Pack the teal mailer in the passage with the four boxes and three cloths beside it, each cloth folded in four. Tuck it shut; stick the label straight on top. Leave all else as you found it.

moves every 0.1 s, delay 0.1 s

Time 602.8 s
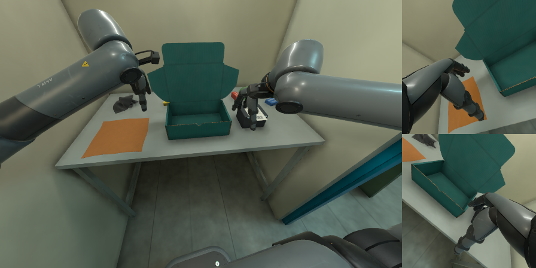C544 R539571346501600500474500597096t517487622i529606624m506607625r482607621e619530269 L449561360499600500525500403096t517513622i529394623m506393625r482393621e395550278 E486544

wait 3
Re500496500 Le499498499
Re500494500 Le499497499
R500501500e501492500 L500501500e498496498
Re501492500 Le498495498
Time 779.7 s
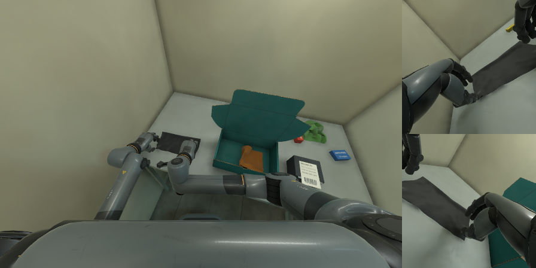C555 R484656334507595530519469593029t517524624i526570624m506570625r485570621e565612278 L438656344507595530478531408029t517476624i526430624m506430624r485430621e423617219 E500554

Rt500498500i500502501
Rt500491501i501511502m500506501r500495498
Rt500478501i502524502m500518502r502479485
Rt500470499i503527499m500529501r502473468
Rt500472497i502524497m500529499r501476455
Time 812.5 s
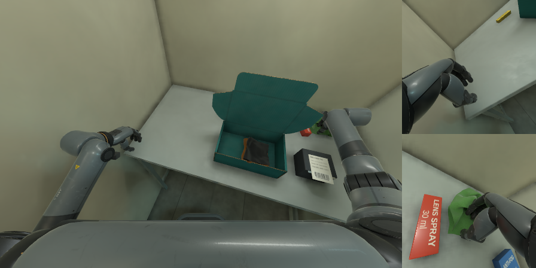C555 R668648368500600500560500580038t517519624i526574624m506574625r487540567e610590270 L425632329502600508472509404029t517476624i526430624m506430624r485430621e403606217 E500554

R500505500
R500505500
hold
hold
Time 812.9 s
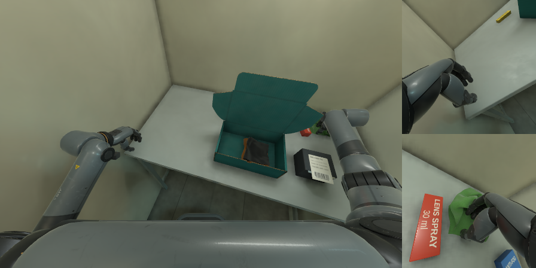C555 R668649369500600500560499580038t517519624i526574624m506573624r487540567e609590272 L425632329502600508472509404029t517476624i526430624m506430624r485430621e403606217 E500554

hold
Rt500501500
R499505499t500503500i500498500m500499501
Rt500505500i500496500m500496501
Rt500505500
R500505499t500505500i500496500m500495500
Rt500504500i500496500m500495500
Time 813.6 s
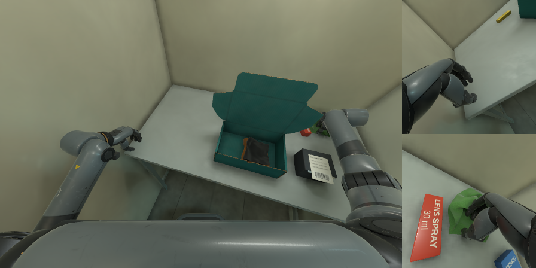C555 R668649369501600500560499580031t517523624i526571624m506570624r487540567e609590271 L425632329502600508472509404029t517476624i526430624m506430624r485430621e403606217 E500554

Rt500504500i500496500m500495500
Rt500504500i500496500m500496500
Rt500505500i500496500m500496500
Rt500505500i500496500m500496500
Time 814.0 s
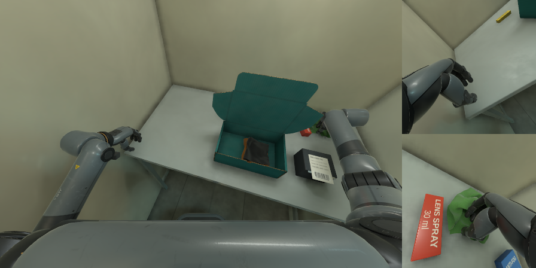C555 R668649369500600500560500580022t516526624i525566624m506564624r487540567e609590272 L425632329502600508472509404029t517476624i526430624m506430624r485430621e403606217 E500554

Rt500505500i500496500m500496501
Rt501506500i500496500m500496501
Rt501506500i500495500m500496500
Rt501506500i500495500m500495500
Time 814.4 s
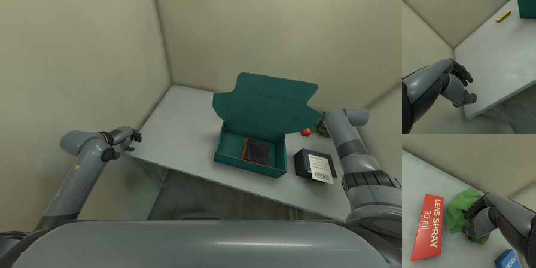C555 R668649369500600500560500580012t516531624i525561625m506559625r487540567e609590272 L425632329502600508472509404029t517476624i526430624m506430624r485430621e403606217 E500554

Rt500506500i500495500m500495500
Rt500507499i500495500m500495500
Rt500507499i499495500m500495500
Rt500507499i499495500m500495500
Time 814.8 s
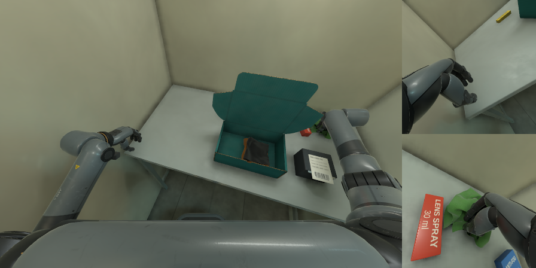C555 R668649369500600500560500580001t516536624i524555625m506553624r487540567e609590272 L425632329502600508472509404029t517476624i526430624m506430624r485430621e403606217 E500554

Ri499494500m500495500
Rt501502499m500497500
Rt501510497i500494498m500496498r500500499
Rt502518494i499491497m500493496r500500497
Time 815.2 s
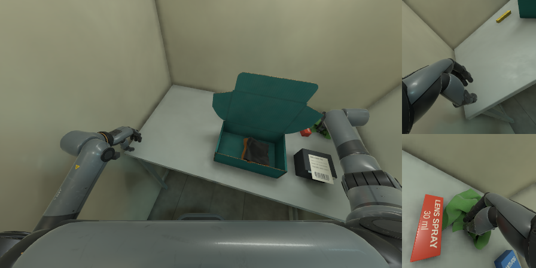C555 R668649369500600500560499580000t516536624i524551625m506550625r487540567e609590272 L425632329502600508472509404029t517476624i526430624m506430624r485430621e403606217 E500554

Rt503524492i499490496m500491495
Rr500500497
Rr500500497
Rr500500497
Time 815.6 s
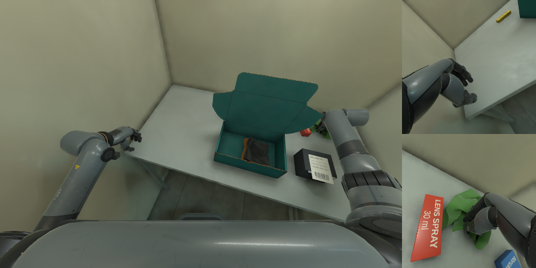C555 R668649369500600500560500580000t516537624i524552625m506550625r487540563e609590272 L425632329502600508472509404029t517476624i526430624m506430624r485430621e403606217 E500554

Rr500500497
Rr500500497
hold
Rr500501497
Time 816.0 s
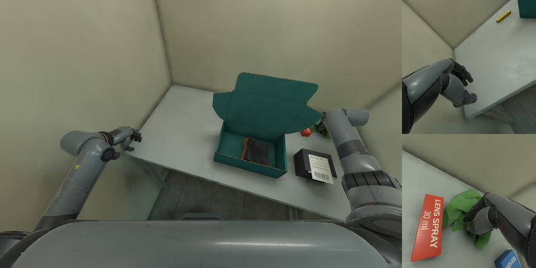C555 R668649369500600500560500580000t516537624i524552625m506550625r487540560e609590272 L425632329502600508472509404029t517476624i526430624m506430624r485430621e403606217 E500554

R501505499
R501499498
R501491498r500501499
R502484499
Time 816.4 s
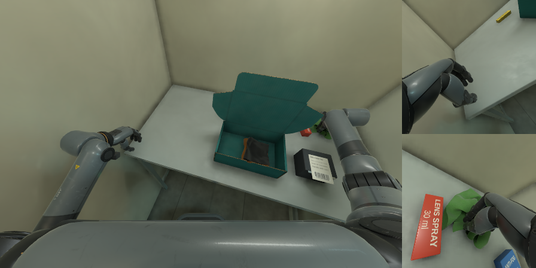C555 R667648368500600500560500580000t516537624i524551625m506550625r487541557e609590271 L425632329502600508472509404029t517476624i526430624m506430624r485430621e403606217 E500554

R502480499r500502499
R501478498 L499500500
R501478498500499500500
R502477498501496500500
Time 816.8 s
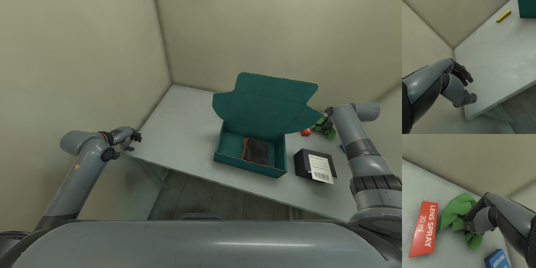C555 R668639368500600500560500580000t516537624i524551625m506550625r486543556e612589268 L425632329502600508472509404029t517476624i526430624m506430624r485430621e403606217 E500554

R502474497502494499500
R502472496503492498500
R502470496504492498500
R502470496504492499500
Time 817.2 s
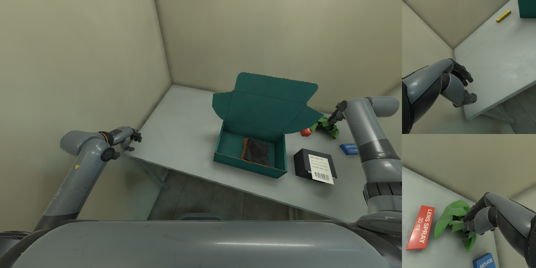C555 R669628366502600504552496586000t516537624i524551625m506550625r486543556e615586264 L425632329502600508472508404029t517476624i526430624m506430624r485430621e403606217 E500554

R502470496504492499500
R502471496504492499500
R503470496503491499500
R502470496503491499500
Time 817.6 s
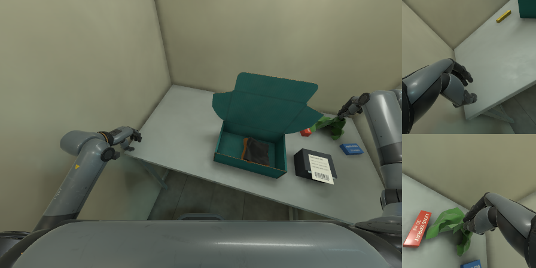C555 R670615365504599510541489591000t516537624i524551625m506550625r486543556e619583259 L425632329502600508472508404029t517476624i526430624m506430624r485430621e403606217 E500554

R502470496504492499500
R502471495504492499500
R502471496504492498500
R502474496503492498500
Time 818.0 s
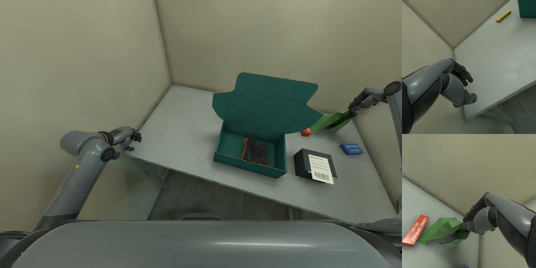C555 R671602363504599516529483594000t516537624i524551625m506550625r486543556e622579256 L425632329502600508472508404029t517476624i526430624m506430624r485430621e403606217 E500554

R502477496503492499500e505490496
R502483498502495500500e504490497
R501489499501498500500e502494499
R500495499
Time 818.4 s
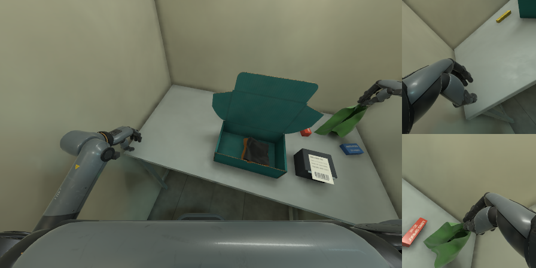C555 R672594362504598520520480596000t516537624i524551625m506550625r486543556e624575254 L425632329502600508472509404029t517476624i526430624m506430624r485430621e403606217 E500554

hold
R500500500
hold
hold
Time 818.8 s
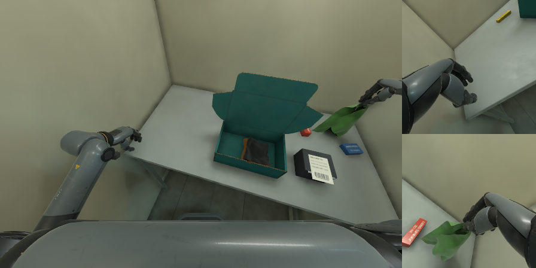C555 R672593362504598520519479596000t516537624i524551625m506550625r486543556e624575254 L425632329502600508472508404029t517476624i526430624m506430624r485430621e403606217 E500554

hold
R500499500 L500499500
R500496500e500496500 L500496500e499496500
R500491500e500491500 L500491500e499491500
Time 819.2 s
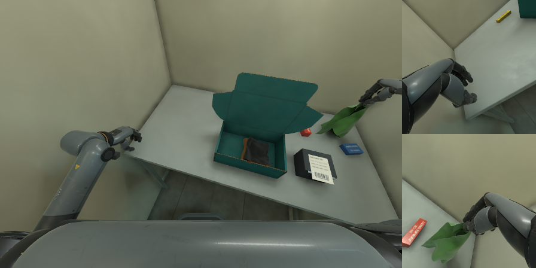C555 R672593362504598520519480596000t516537624i524551625m506550625r486543556e624575254 L425632329502600508472508404029t517476624i526430624m506430624r485430621e403607217 E500554

R500485500e500486500 L500486500e500485499
R500481499e500481500 L500481499e500481500
R500476499e500478500 L500477499e500479500
R500473500e501476500 L499473500e499478501
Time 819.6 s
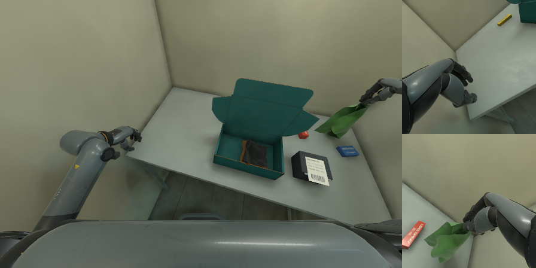C555 R672593362504598520519480596000t516537624i524551625m506550625r486543556e624576254 L425631329502600508472508404029t517476624i526430624m506430624r485430621e403607217 E500554

R500475500e500477500 L500475500e499478501
R500477500e500478500 L500477500e499478501
R500480500e500480500 L500480500e500479500
R500480500e500480500 L500480500e500480500
